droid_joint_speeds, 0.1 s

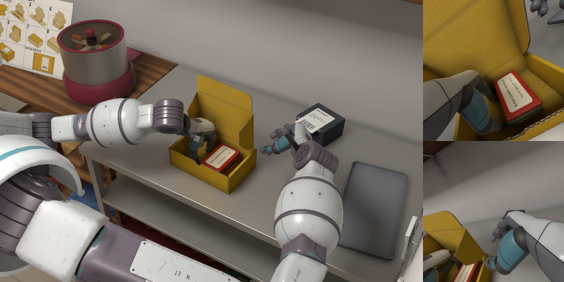R joints 63 62 -44 96 102 -37 24, 764 -280 154, -2 78 -63, 100 4 2, 38, tips 21 28 153, 30 86 154, 6 85 154. L joints 67 18 -59 103 13 -92 62, 712 -58 24, 0 0 -100, -100 -5 0, 28, tips 21 -24 153, 22 -90 155, 9 -54 91. Torso joints 473. Base. Camera -144 -808 1085, 58 48 -66, 63 -78 -2

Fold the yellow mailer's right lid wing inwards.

[0.35, 0.33, -0.15, 0.62, -1.18, -0.27, 0.98, 0.67, 0.008, 0.018, -0.001, 0.000, 0.000, 0.000, 0.000, 0.000, 0.000, 0.07, -0.03, 0.06, 0.09, 0.06, -0.17, -0.04, 0.77, -0.005, -0.017, -0.006, 0.002, 0.038, -0.010, 0.000, 0.002, 0.010, 0.000, 0.000, 0.000, 0.00]
